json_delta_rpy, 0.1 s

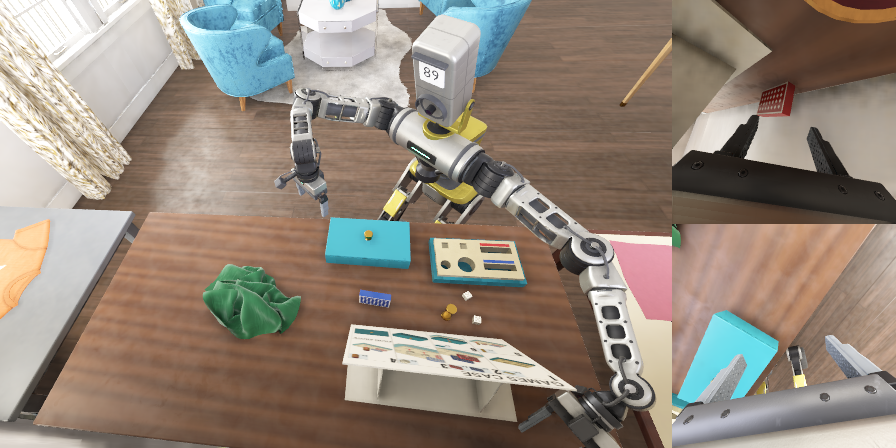R 472 -123 934, 0 0 -100, 0 -100 0, 110. L 498 681 870, 82 -14 -56, 17 99 0, 68. Base. Camera 776 415 1674, -33 -47 -82, -76 65 -6

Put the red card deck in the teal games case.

{"left": {"position": {"x": 9.2, "y": -4.9, "z": -5.6}, "rotation": {"roll": -0.2, "pitch": -0.4, "yaw": 0.3}}}
